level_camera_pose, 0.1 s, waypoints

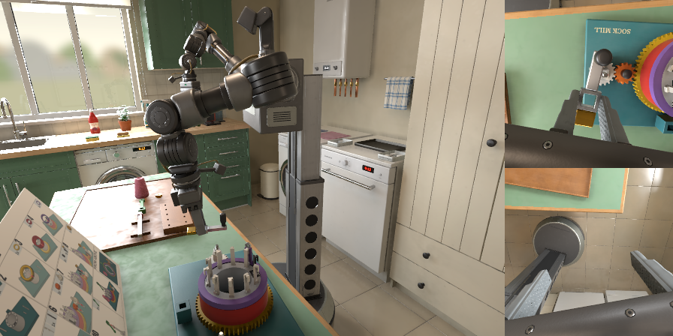R -298 135 1429, 0 100 0, -67 0 74, 110. L -145 361 653, 16 99 5, 17 2 -99, 27. Base. Camera 482, -1 31 95, 100 4 0
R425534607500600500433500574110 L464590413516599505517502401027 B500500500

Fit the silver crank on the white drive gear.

R426534607500600500434500575110 L464590413516599505516503401001 B500500531
